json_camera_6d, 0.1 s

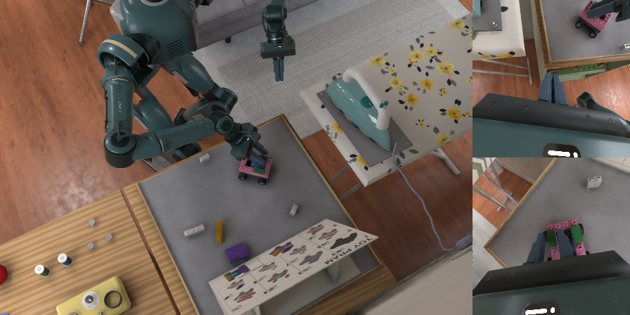R 86 -3 1462, 63 48 61, -26 87 -42, 25. L 147 -273 1538, 10 91 40, -99 14 -7, 3. Base. Camera 1391, 1 -44 -90
{"right": {"position": [0.086, -0.003, 1.462], "rotation": [0.734, -0.111, -0.670, -0.256, 0.868, -0.425], "gripper": 0.025}, "left": {"position": [0.147, -0.273, 1.538], "rotation": [0.120, 0.386, -0.914, -0.988, 0.136, -0.072], "gripper": 0.003}, "base": [0.000, 0.000, 0.000]}

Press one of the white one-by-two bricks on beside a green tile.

{"right": {"position": [0.085, -0.004, 1.461], "rotation": [0.735, -0.111, -0.669, -0.256, 0.868, -0.425], "gripper": 0.025}, "left": {"position": [0.147, -0.274, 1.537], "rotation": [0.120, 0.386, -0.915, -0.988, 0.136, -0.072], "gripper": 0.007}, "base": [0.000, 0.000, 0.000]}
